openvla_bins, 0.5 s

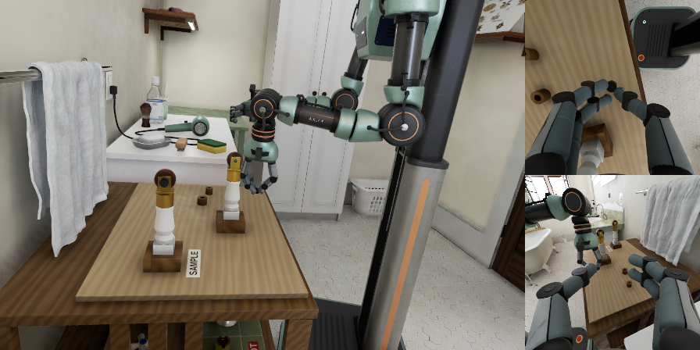R -57 -185 1104, -19 43 -88, -98 -14 15, 45, tips 0 -32 145, 12 30 146, -12 30 146. L -14 35 945, -10 88 46, 97 18 -14, 4, tips 0 10 145, 12 -14 147, -12 -8 146. Base. Camera 395, 10 -95 -30

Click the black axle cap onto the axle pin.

128 128 128 128 128 128 91 128 128 128 128 128 128 128 128 128 148 104 142 168 132 128 0 128 128 128 128 128 128 128 128 128 128 128 128
